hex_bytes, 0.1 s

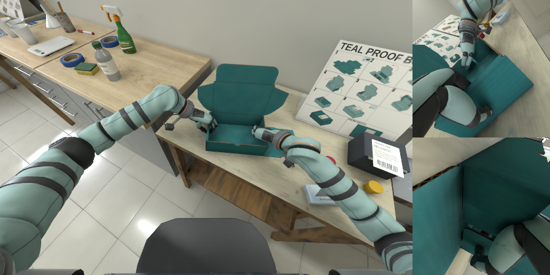R 217 475 366, 21 52 83, -97 0 25, 0, tips 11 29 90, 16 40 90, 5 39 54. L 7 470 346, 21 98 -1, -98 21 5, 4, tips 12 -32 103, 13 -48 104, 3 -49 105. Base. Head 0 48. Camera 503, 0 83 56, 100 0 0

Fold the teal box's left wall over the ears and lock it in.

800800800800800800FFF8008008008008008008008008007F48057F8800800800FFF800800800800800800800800800800800800800800
